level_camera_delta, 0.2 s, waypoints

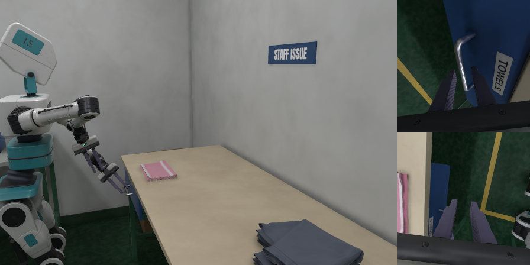R -536 540 1633, 32 94 11, -88 34 -32, 28. L -470 757 1886, 69 68 -25, 72 -64 26, 32. Base. Camera 1441, 0 21 98, 100 2 0

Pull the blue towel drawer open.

R500500500 L507508496500500500500 B500500500
